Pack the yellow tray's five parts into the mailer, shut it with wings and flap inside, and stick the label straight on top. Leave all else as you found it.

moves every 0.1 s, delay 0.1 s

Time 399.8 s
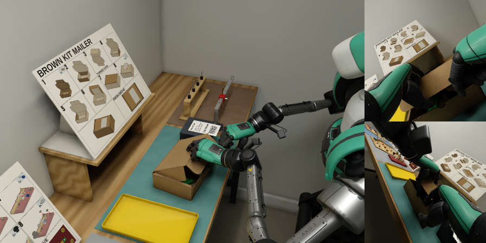C534 R541696487459590484416456468017t515524625i515569626m506543574r490541566l479539560e654671542 L515688477456580540569559458044t516493625i515413626m506456567r490458560l478459554e550668361

R499500499 L499501499t499501500m500500503r500501503
Lt500500499m500500503l500501502
hold
Lt500499500m500500502r500500501l500500501
Lt500505500i500494500m500500504r500500502l500500502
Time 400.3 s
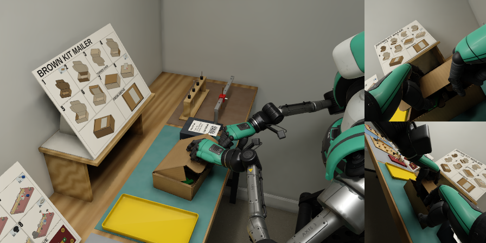C534 R541696487459590484416456468017t515524625i515569626m506543574r490541566l479539560e654671542 L515688476456580540569559458044t515494624i515413625m506457570r490459563l479461557e551668360

Lt500507500i500490500
Li500493500r500500502
Li500498500m500499504
Li500501500m500499504
L499500500499501499500t500506500i500495500m500498504
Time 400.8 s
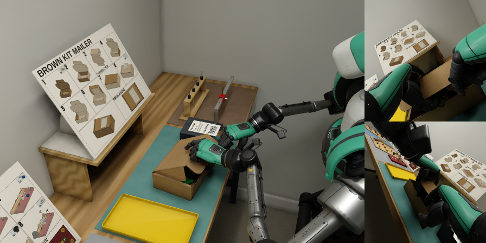C534 R541696487459590484416456468017t515524625i515569626m506543574r490541566l479539560e654671542 L515688476456580540569559458055t515500624i515405625m506457573r490459566l479461559e551668360

R499498501500501501500 L499500498498502499500t500506500m500499504
R499497501 L498498496496505498500m500499503
R498496501499502502500 L497497493494508496500
R497495500499502502500 L496496491493510495500e490477486
R497494500499502502500 L497497490492510495500e490476486
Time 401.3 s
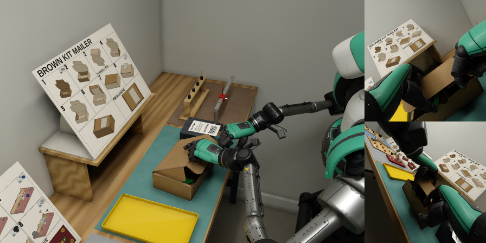C534 R540695487457589485416454470017t515524625i515569626m506543574r490541566l479539560e655671541 L515687474462584538568553449064t515506624i515400625m506456577r490459566l479461559e549664358

R498494501499502502500 L498496490492510495500m500500499
R499496501499502502500 L499496491491510495500m500500498
R499499501 L498496492492509496500m500501498
R498501501 L498497493494508497500
R497504501 L499498496497505498500
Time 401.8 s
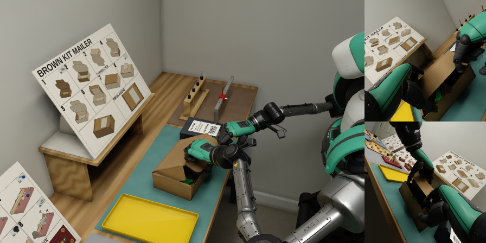C534 R539693487454587485417452473017t515524625i515569626m506543574r490541566l479539560e655673540 L514686469474592530561540431064t515507624i515400625m506456575r490459566l479461559e545653352

R496507502 L499499498
R495509503
R493509503
R492509504
R491507504i500501500
